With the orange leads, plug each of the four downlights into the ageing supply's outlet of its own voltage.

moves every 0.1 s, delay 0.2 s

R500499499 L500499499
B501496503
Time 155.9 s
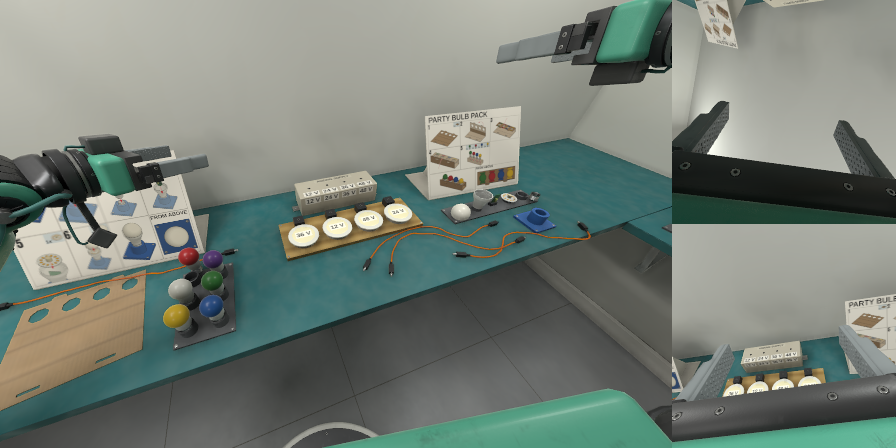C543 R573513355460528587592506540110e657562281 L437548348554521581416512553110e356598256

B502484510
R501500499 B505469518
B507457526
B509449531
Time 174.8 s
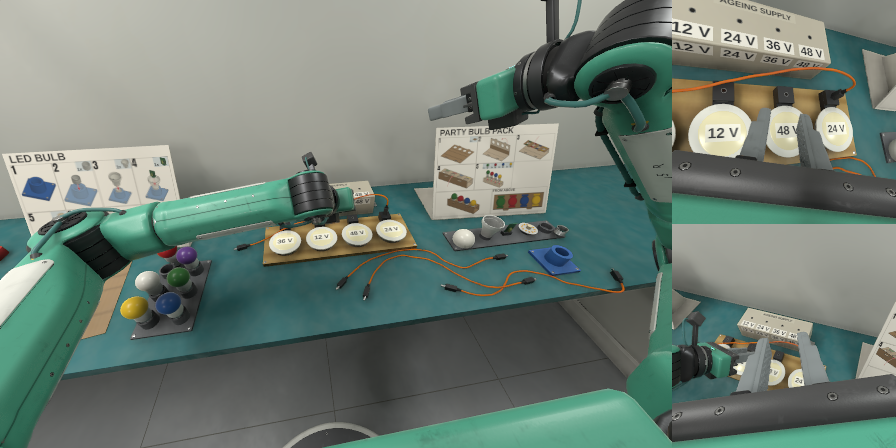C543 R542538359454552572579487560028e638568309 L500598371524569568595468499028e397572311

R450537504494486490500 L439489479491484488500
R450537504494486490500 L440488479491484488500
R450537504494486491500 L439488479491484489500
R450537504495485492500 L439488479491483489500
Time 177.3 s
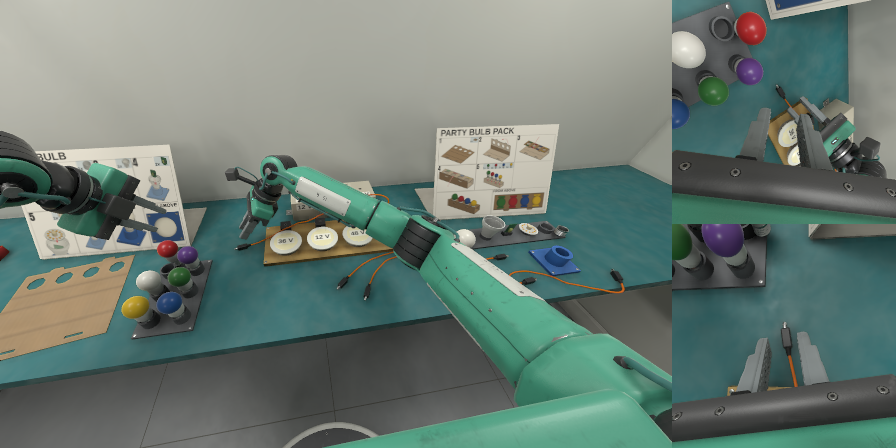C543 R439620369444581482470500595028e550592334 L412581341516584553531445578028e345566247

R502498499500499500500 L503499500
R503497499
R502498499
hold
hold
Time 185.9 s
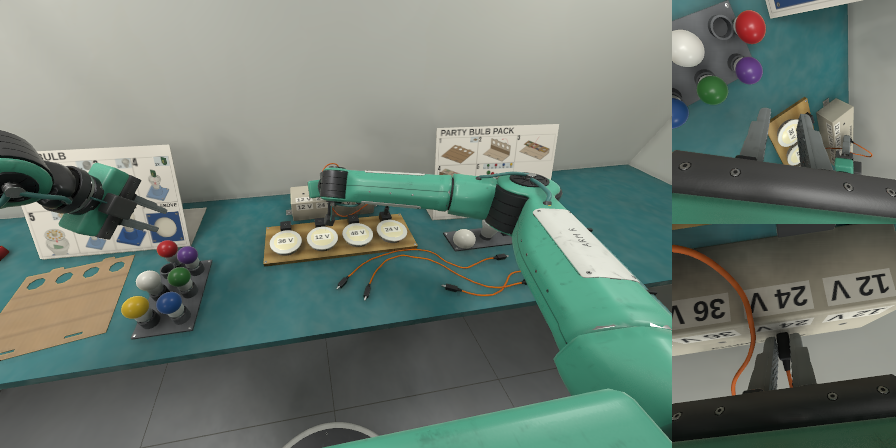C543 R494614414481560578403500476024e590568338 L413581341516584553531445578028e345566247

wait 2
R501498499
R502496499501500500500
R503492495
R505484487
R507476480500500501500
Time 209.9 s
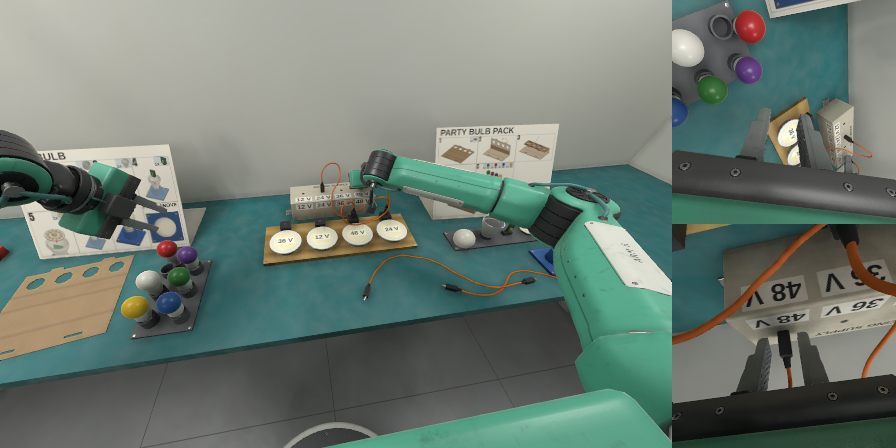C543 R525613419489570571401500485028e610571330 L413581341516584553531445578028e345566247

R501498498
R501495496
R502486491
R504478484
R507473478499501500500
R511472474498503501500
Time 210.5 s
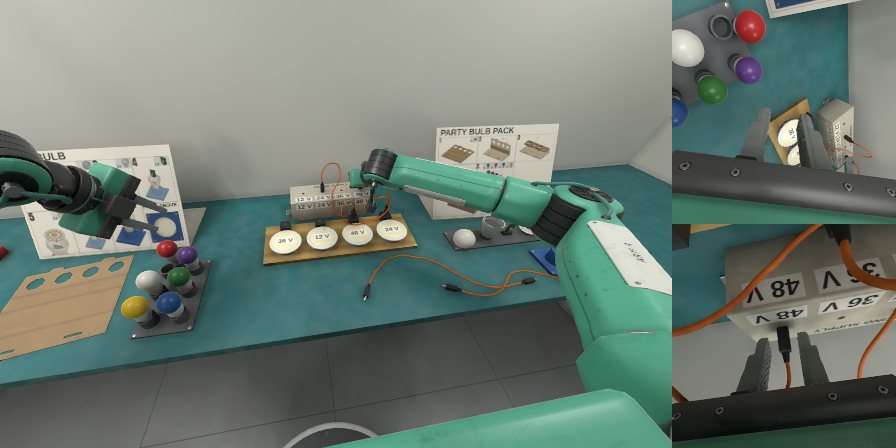C543 R525609416489569571401500484028e612568329 L413581341516584553531445578028e345566247

R523482470495508502500
R536495467493513503500
R547505464491517504500
R553511462490520504500
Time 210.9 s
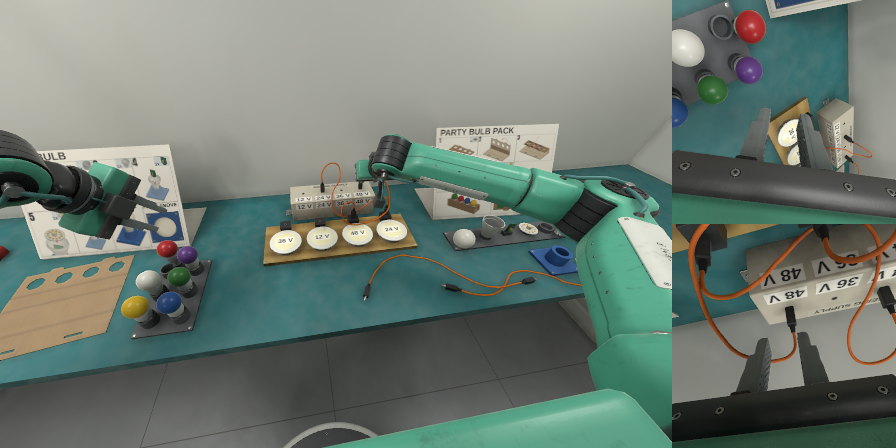C543 R533600405493573568400497493028e621565324 L413581341516584553531445578028e345566247

R555513461491522503500
R555513461492523503500e530498473
R555513461492524502500
R554513461493524501500
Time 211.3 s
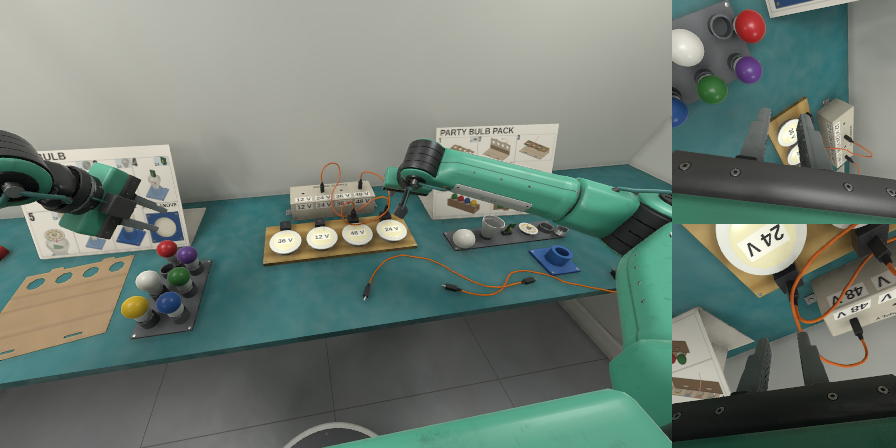C543 R555604388508581558403493524028e635564313 L413581341516584553531445578028e345566247

R554513461494523500500
R555512461496524499500
R555512460497524499500
R554511461497524498500
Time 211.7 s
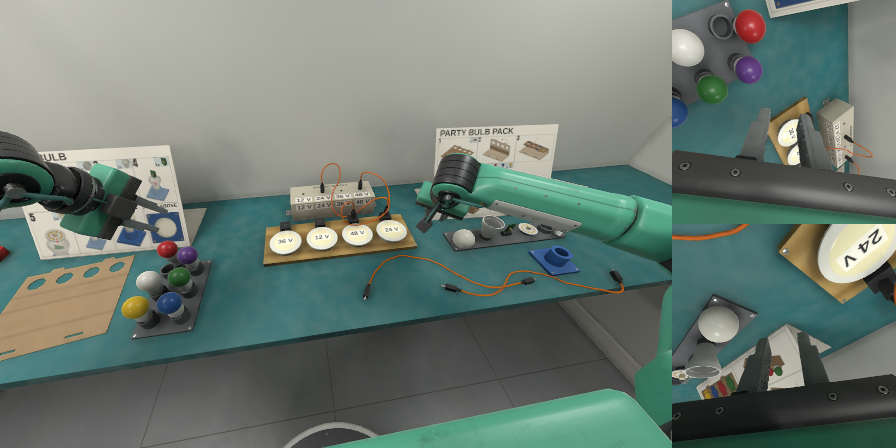C543 R575609374523586546415494553028e644565303 L413581341516584553531445578028e345566247

R554511461498524497500
R554511461500524496500
R554511461501524495500
R551511463501522494500
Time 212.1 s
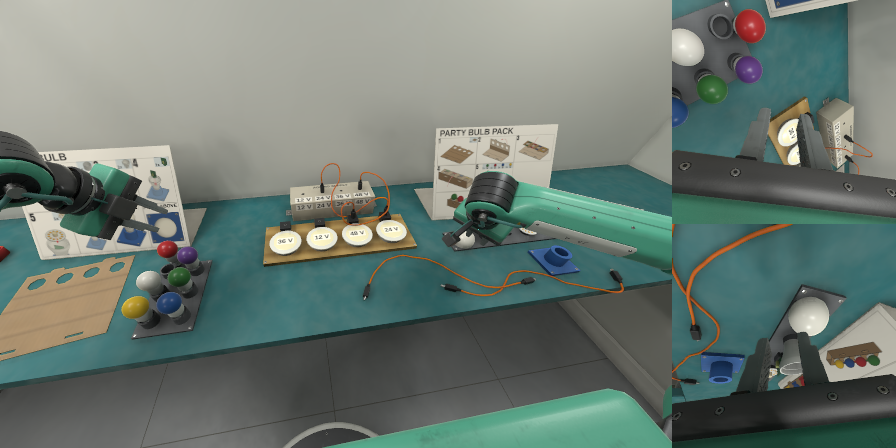C543 R602615355542586530443499582028e656563282 L413581341516584553531445578028e345566248

R541512470502517495500
R530513477502513496500
R516509487501508498500
R506504495500503499500
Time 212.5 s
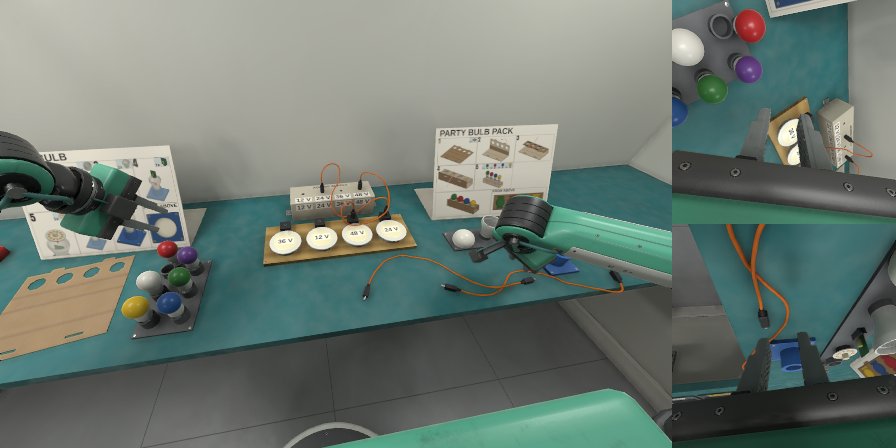C543 R622620340555581518470500595028e661561269 L413581342516584553531445578028e345566248

R501501499
hold
hold
hold
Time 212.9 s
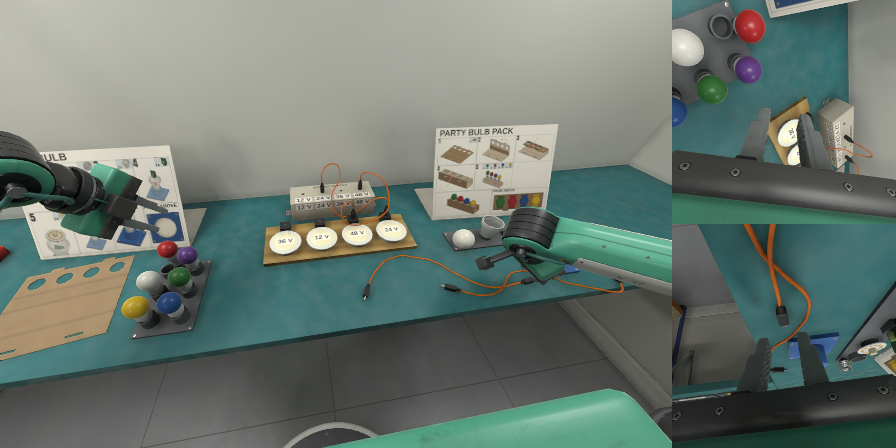C543 R625622338557581515474500597028e661561268 L413581342516584553531445578028e345566248

hold
hold
R499499499
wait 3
R501501500
R502504500
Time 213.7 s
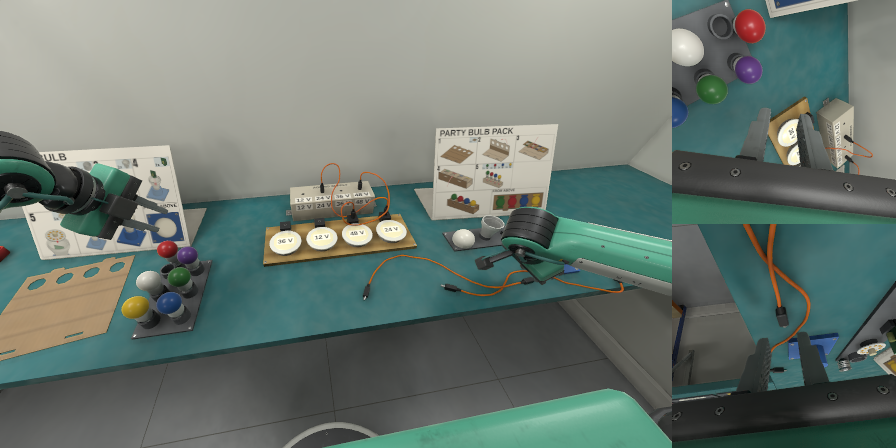C543 R625622338557581516474500597028e661561268 L413581342516584553531445578028e345566248

R505510501500500499500
R509517501
R510520502500500499500
R510519502
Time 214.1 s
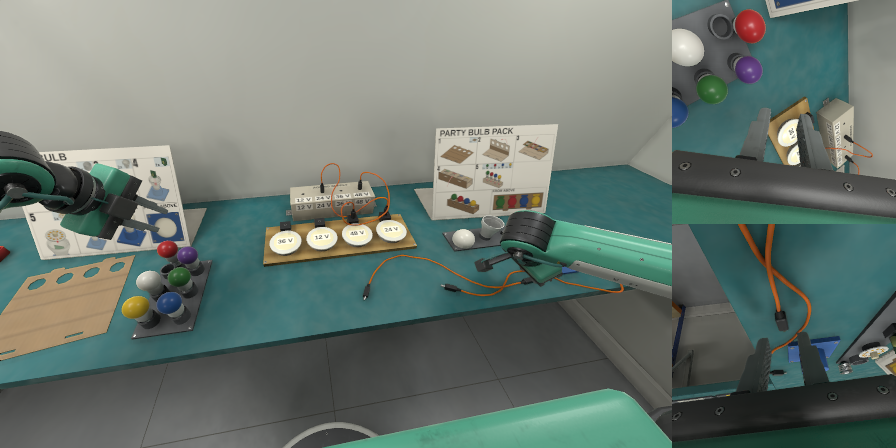C543 R627627339558580515474500597028e661562268 L413581342516584553531445578028e345566248

R507513501
R503505500
R501501499
R500500499
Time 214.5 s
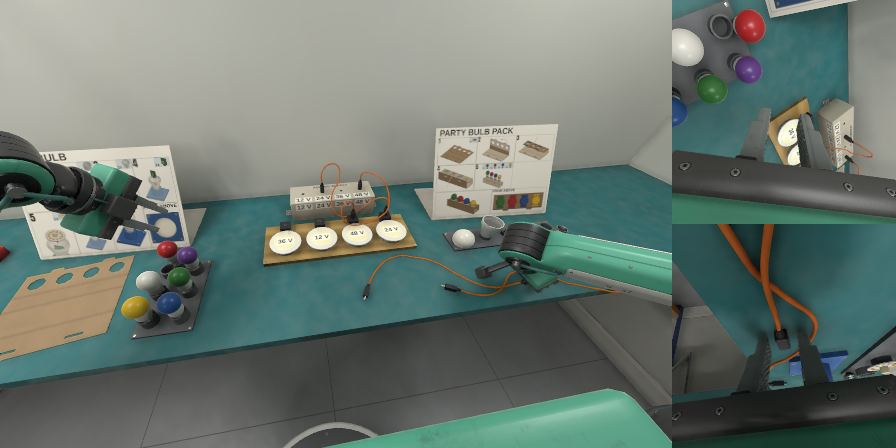C543 R630633340559580515474500597028e661562268 L413581342516584553531445578028e345566248

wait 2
R499499499501500499472
hold
R500499499500500500500
hold
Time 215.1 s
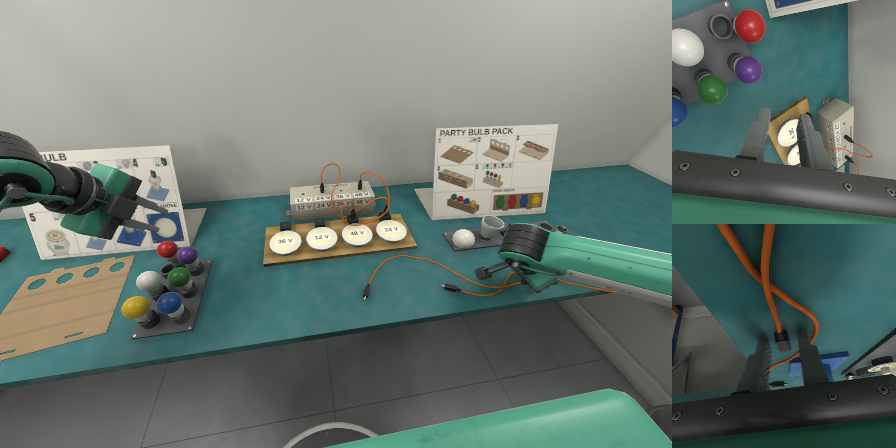C543 R630633340559579516474500597022e661563268 L413581342516584553531445578028e345566248

hold
hold
R500498499
R500494499
R500484499
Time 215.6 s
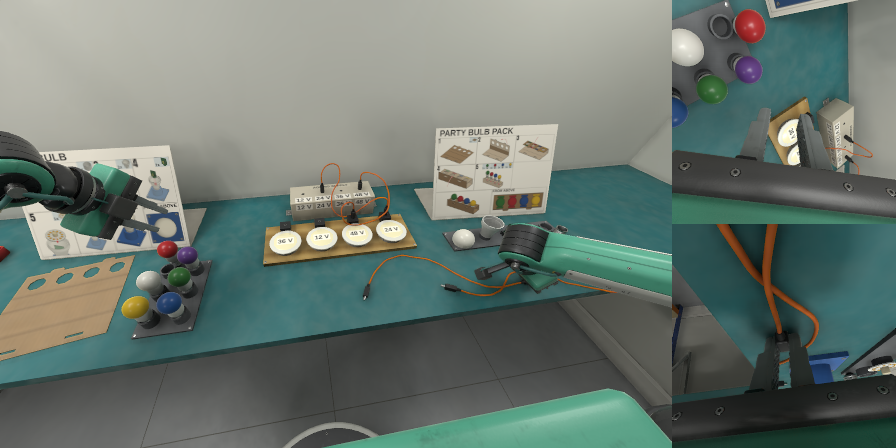C543 R630633339559579516474500597011e661563268 L413581342516584553531445578028e345566248

R497475500501500501500
R488471502503501503500
R478471505505503507500
R461479511509506513500
